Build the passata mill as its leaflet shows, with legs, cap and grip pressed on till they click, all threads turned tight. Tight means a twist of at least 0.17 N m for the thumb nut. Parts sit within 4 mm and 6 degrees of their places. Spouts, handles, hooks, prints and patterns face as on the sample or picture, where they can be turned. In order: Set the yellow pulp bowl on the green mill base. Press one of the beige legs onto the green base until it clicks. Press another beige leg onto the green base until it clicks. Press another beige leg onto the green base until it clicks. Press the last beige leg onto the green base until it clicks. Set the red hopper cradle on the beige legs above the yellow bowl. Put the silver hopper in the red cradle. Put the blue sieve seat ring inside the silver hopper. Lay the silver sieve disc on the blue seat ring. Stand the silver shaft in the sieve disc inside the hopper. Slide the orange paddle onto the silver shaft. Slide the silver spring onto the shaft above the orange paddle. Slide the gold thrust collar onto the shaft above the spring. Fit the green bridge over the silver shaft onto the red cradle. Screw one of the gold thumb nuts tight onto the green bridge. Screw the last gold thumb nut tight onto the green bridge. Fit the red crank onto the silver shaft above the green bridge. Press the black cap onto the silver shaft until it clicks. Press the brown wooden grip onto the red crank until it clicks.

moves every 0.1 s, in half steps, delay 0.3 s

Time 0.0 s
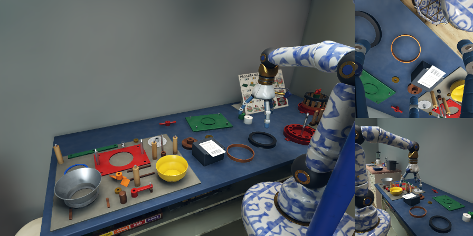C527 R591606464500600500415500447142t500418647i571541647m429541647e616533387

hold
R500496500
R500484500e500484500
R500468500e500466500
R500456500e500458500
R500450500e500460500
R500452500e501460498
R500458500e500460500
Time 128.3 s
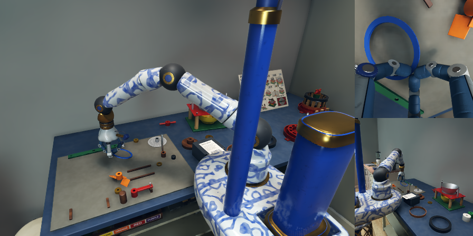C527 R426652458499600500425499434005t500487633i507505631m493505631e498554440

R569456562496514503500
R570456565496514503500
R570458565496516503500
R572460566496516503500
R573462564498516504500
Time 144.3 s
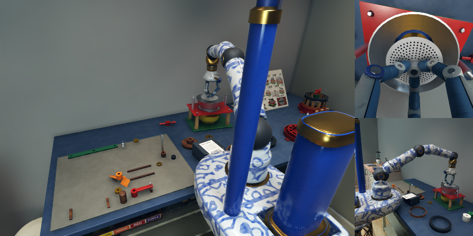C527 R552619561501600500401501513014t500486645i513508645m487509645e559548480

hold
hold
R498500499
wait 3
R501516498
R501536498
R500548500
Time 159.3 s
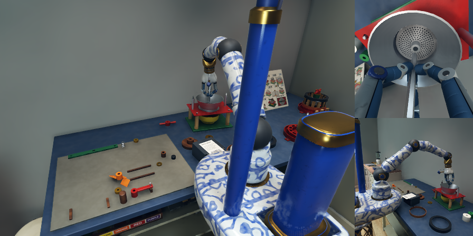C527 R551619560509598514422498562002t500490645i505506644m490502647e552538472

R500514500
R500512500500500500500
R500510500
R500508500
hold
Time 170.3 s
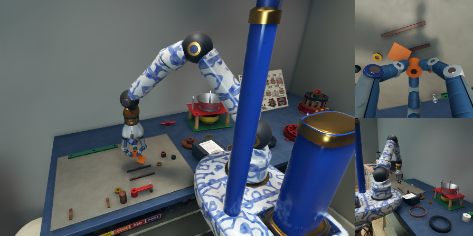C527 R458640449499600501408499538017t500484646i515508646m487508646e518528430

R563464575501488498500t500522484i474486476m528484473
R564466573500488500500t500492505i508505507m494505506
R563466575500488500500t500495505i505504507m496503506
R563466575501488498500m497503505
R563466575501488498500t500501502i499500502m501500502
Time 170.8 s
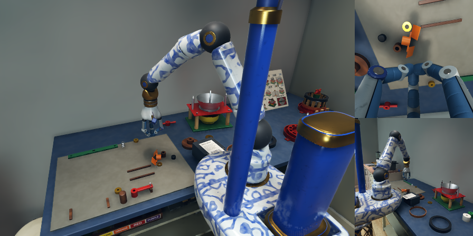C527 R475630469499600500404499527000t500493642i505502640m495502641e532521436

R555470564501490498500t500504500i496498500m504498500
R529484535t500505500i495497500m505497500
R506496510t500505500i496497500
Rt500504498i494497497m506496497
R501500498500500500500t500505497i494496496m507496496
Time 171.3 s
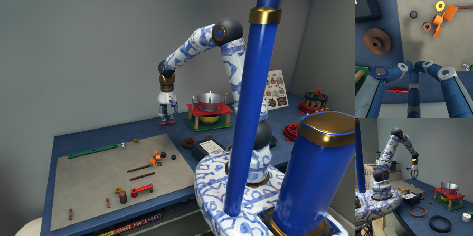C527 R491622488500600500401499517002t500491647i508505647m493504647e542518439

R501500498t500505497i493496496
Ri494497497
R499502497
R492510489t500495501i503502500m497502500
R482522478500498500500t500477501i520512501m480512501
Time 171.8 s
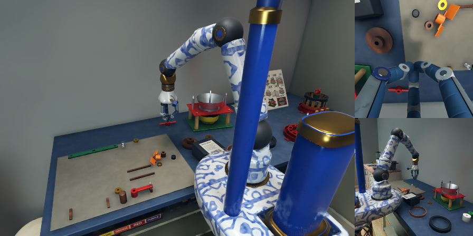C527 R492622488500600500401500516000t500492647i507503647m494503647e542518439

R474532467t500468500i530518500m469518499
R472538459500498500500t500472499i529517499m470517499
R470540458500496500500t500481499i519511499
R470540458t500491499
R470538458500498500500
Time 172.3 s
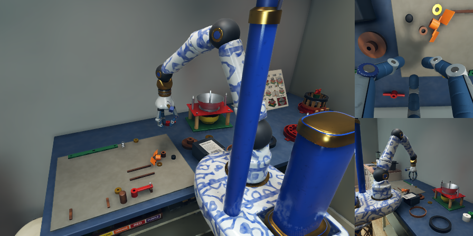C527 R487627483500600500401500515044t500468648i526515648m475514648e540519439

R471540456500498500500
R470540458499496502500
R472540463
R480540472
R488540480500500500500
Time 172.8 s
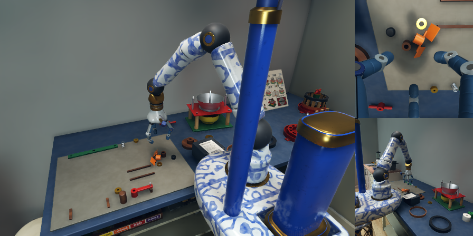C527 R479639471500600500401500513074t500455646i539522647m461522647e532522439

R494536490
R498528499
R500516500
hold
hold
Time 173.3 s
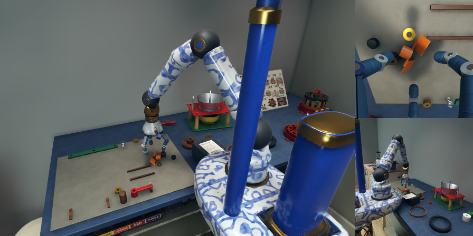C527 R475650465500600500401500512074t500455646i539522647m461522647e525527441

hold
R501514503500502500500
R503530504501504498500
R501540503
R500542500
R500534500
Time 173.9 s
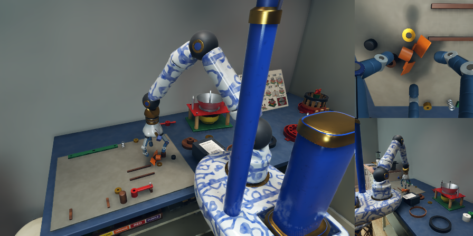C527 R475652465500600500401500512074t500455646i539522647m461522647e523529442

R500524500
R500512500
hold
hold
Rt500503500i497499500m502499500
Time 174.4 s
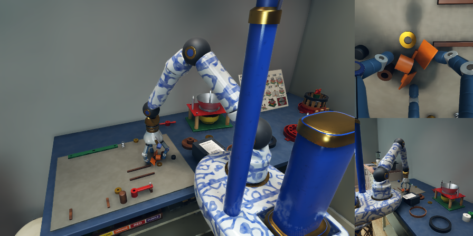C527 R475662465501600500401501513074t500455646i539522647m461522647e518534445

Rt500505500i496497500m504498500
Ri496497500
Rt500505500i496497500m504498500
Rt500505500i495497500m504498500
Rm504498500
Ri497498499
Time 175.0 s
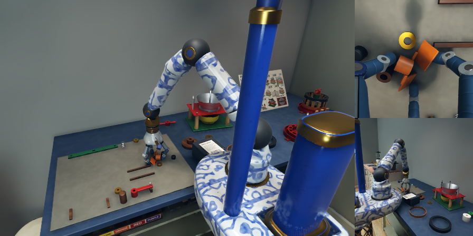C527 R475662465501600501401501513066t500459646i536520647m464521647e518534445

Rt500505499i492496498m508496498
Rt500501500i498499500m501499500
Ri500501500
Ri503502501
hold
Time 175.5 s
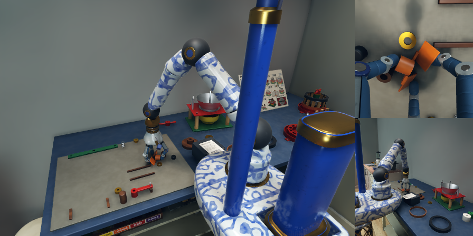C527 R475662465501600501401501513052t500465646i529516646m470517646e518534445

hold
R495500504
R491500509
R486500511
R481498511
R475498510
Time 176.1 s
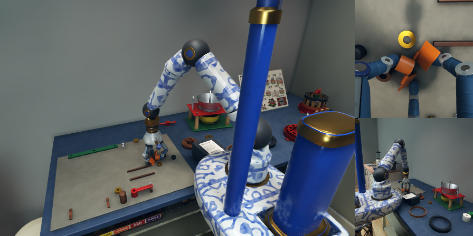C527 R474662466501600501401501513055t500465646i531518647m469518647e518534445

R472500506
R470500505
R472500506
R474500507
R478500507
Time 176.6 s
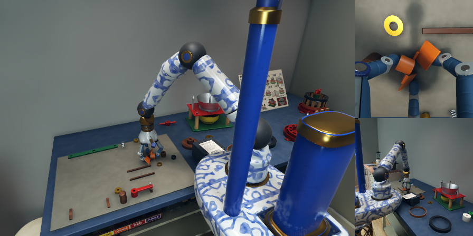C527 R468662469501600500401501513055t500465646i531518647m469518647e515537446

R487500503
hold
R500498500
hold
Rt500497500i503501500m498501500
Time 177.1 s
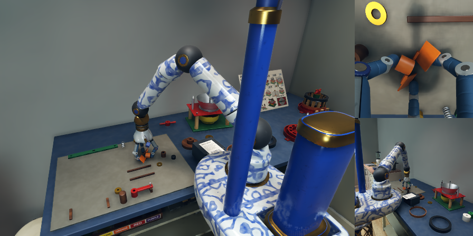C527 R462663470501600500401501513055t500465646i531518647m469518647e512540447

Rt500491500i507504500m493504500
Rt500491500i508504500m492505500
Rt500493500m494504500
hold
hold
hold
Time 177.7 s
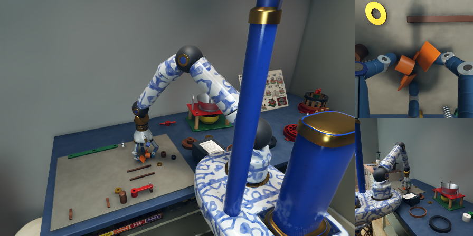C527 R462662470501600501401501513067t500458646i536521647m464520647e512540447

hold
R500498500
R497486501
R497472501
R498466499501502503500
R500466500500506504500
R504474500501514512500
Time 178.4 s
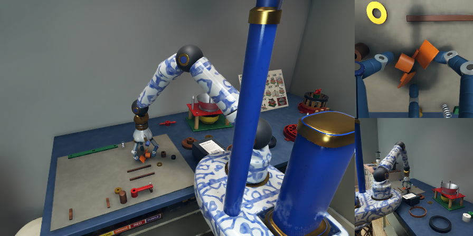C527 R462660470501600501401501513073t500455646i539522647m461522647e513540446

R507486499500520518500
R509494500501524521500
R509496500500528522500
R507496499497528523500
R507498499496526525500
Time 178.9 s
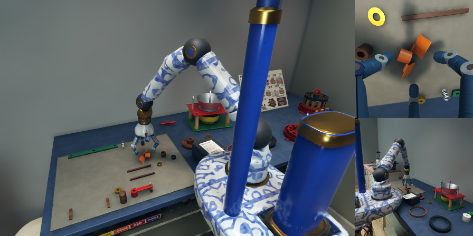C527 R462654470490600502404490525073t500455646i539522647m461522647e519533444

R507500499496526525500
R507500499494526524500
R507500499493526523500
R509502500493524523500
R509502500493522523500
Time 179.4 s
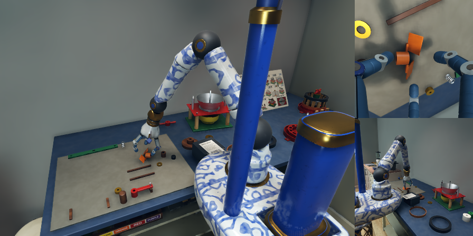C527 R464653470469595505418470550074t500455646i539522647m461522647e527529446

R507500499490522524500
R507500499490522524500
R509500500490522524500
R507500499488520523500
R507502499486520524500
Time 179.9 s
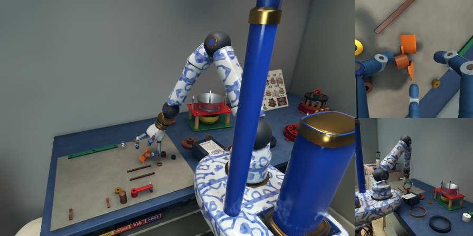C527 R465653470450586508440459569074t500455646i539522647m461522647e538530457

R506502501486520524500
R506500501487518525500
R507500499488516523500
R507502499487514520500
R504502500489510517500
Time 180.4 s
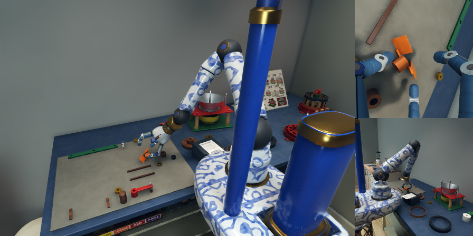C527 R467653469434574510465458584074t500455646i539522647m461523647e553539472

R503500499492508512500
hold
hold
hold
hold
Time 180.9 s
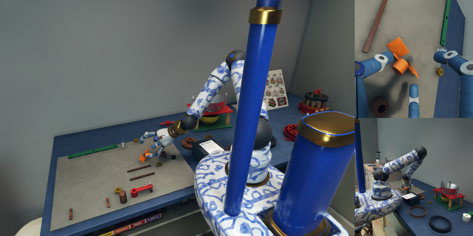C527 R468653469424564511481462590074t500455646i539522647m461522647e565551482

Rt500505500i495497500m505497500
Rt500511500i490495500m510494500
Rt500512500i489494500m510494500
Rt500512500i489494500m510494500
Rt500503499i496498499m504498499
Rt500506498i492495497m508495497
Rt500502500i498499500m502498500
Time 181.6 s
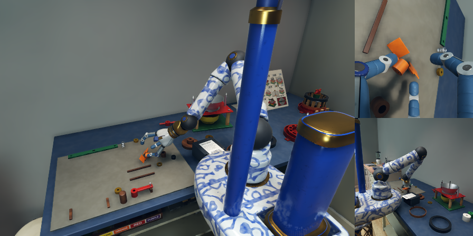C527 R468653469424564511481462590057t500464647i531518647m469518647e565552483

Rt500503500i496498500m503498500
Rt500499501i501501501m499501501
Rt500501500i499499500m501500500
R498504499500498500500t500504499i495497498m506497498
R496510498500496500500t500501500i499499500m501499500
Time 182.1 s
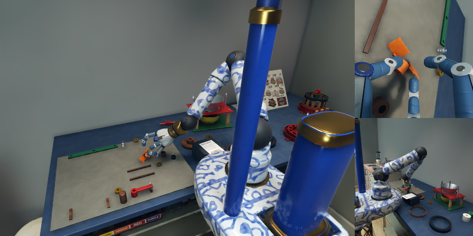C527 R468653469424564511481462590040t500472646i523514646m476514646e565552483

R496514498503496499500t500499501i502501501m498501501
R499516497t500498501
R498518499500498500500
R500518500
R500516500
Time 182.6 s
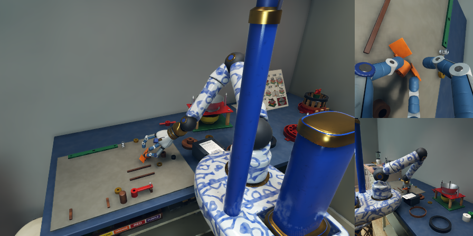C527 R467655469424565510478461589038t500472646i523513646m477513646e564553484

R500514500
R500512500
R500510500
R500508500
hold
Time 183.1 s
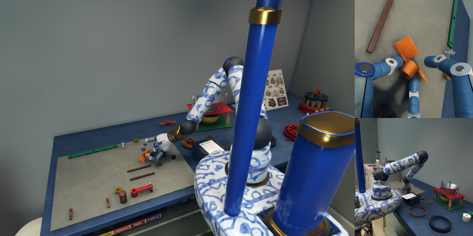C527 R467660469424564509478461589041t500472646i524514647m475514647e563558486

hold
Rt500502500i497499500m502499500
Rt500504500i496497500m504498500
Ri495497500
Rt500504501i495497500m504497500
Rt500504501i495498500m504497500
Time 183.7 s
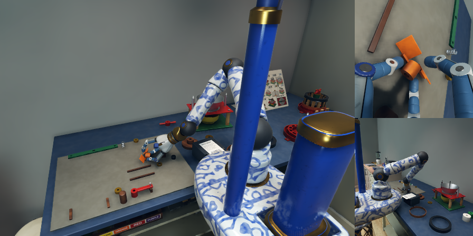C527 R467661469424564509478461590039t500473646i524514647m476514647e563560487

Rt500504500i495497500m504497500
Rt500506500i495497500m504498500
Rt500501500i495497500m501500500
Rt500504499i495497498m505497498
Rt500509495i488493493m512492493
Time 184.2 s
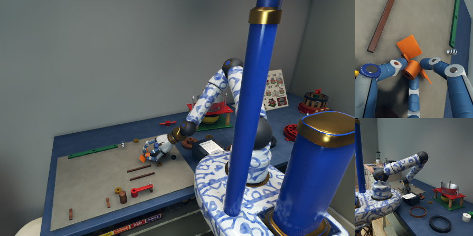C527 R467661469424564509478461589026t500479647i517510647m481511647e563560487

Rt500512494i486492491m515491492
hold
Ri488494493
Rm513491493
Rm514491493
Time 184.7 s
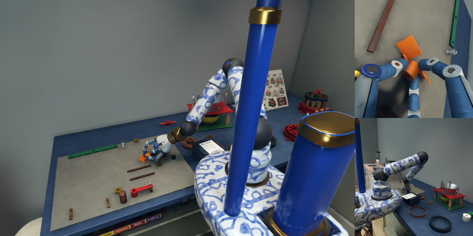C527 R467661469424564509478461589022t500481646i515508646m482510646e563560487

Rt500511495i487493493
Rm514490493
Ri486493493
Rt500512495i486493492m515490492
R501494498m515489492
R501486498t500512494i485492492m516489491
R500478500t500513494i487493493
R500474500i488494494m517488491
R500474500
R500476500
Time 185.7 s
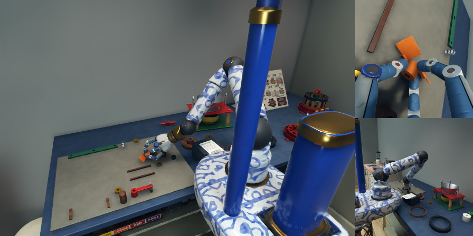C527 R467659469424564509478461589020t500481646i512507645m482510646e563559486

R500484500
hold
hold
Ri489496494m517487490
hold
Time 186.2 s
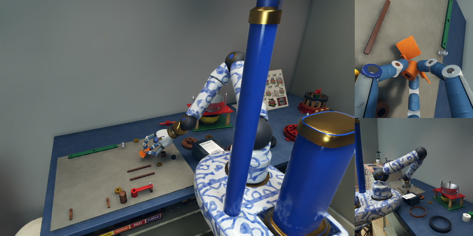C527 R467654469424565509478461589020t500481646i512507645m482510646e564552483

R498500499503498495500
R496500500506498488500
R491498500512496481500
R489498499514492478500m518486489
R487498498514492473500t499514493i488495494m519486488
R488498496514492471500t499515493
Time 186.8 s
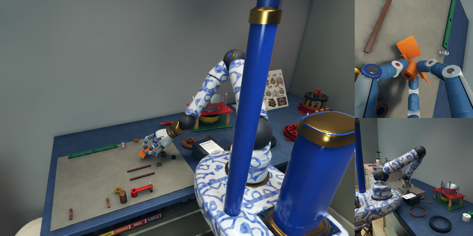C527 R467654469427568510475460588020t500481646i512507645m482510646e560549481

R487496498515492470500t499515493m519486488
R489496499514490469500
R487498498514490469500
R487500498514490469500
R486498497513490471500
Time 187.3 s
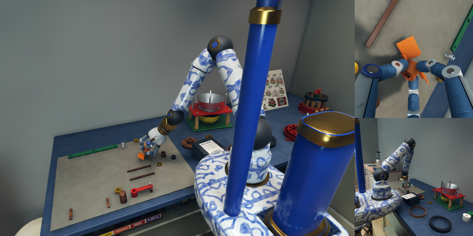C527 R464654469445582515458457580019t500482646i511507645m482510646e540533462

R487498498511490470500
R487498498512488468500t499515493i489496495
R487498498512488468500
R488500501512488468500e438542401
R488500501511488465500e443548417
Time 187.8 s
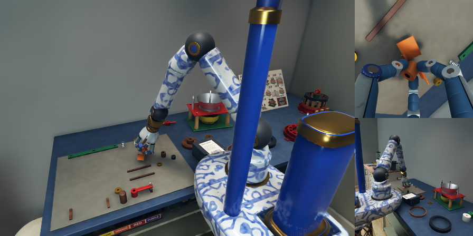C527 R461654469467592520439463570019t500482646i511507645m482510646e518528431

R487500500511488465500e452550440
R488502501508488466500t499513494i493497497m516487490e459550457
R490502502507488468500t499511495i496499498m514488491
R489502499506488467500t499510495i497499499m513488492
R489502499506488467500t499510495m516487490
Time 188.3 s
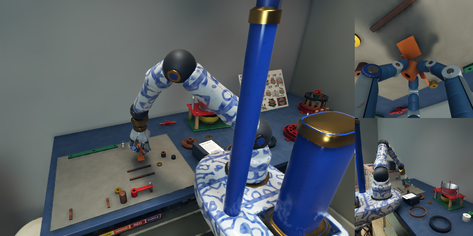C527 R458654469494596527422479559019t500482646i511507645m482510646e502538408

R488502501504488466500t499510495
R488502501503488468500t499511495
R488502501503488468500t499511495
R489502499502490470500
R491502500500492473500
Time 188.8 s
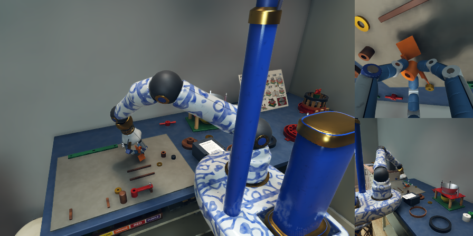C527 R456654469521592532412503548020t500481646i513508646m482510646e493552403

R493502501499494479500
R496502500500496487500
R498500499499498493500
hold
hold
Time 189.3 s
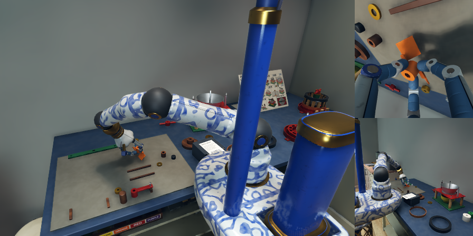C527 R453654469542584536412526540020t500481646i513508646m482510646e487565405

hold
R502510501496500503500
R501518503494498504500
R501518503495498502500
R499512502497500501500
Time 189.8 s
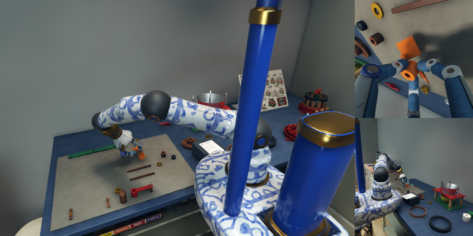C527 R453654469544582536413529539020t500481646i513508646m482510646e486567406

R500506500
R502502501
hold
hold
Rt500506498i498500500m508493496
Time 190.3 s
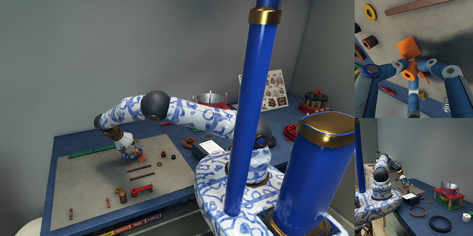C527 R453658469543584533412529538020t500481646i513508646m482510646e486568408

Rt500501500i499500500m501500500
Rt500499500i501500500m499500500
Rt500498500i502501500m499500500
Rt500498499m499500499
Rt500497500i503502500m498501500
Rt500491499i510506500m492505499
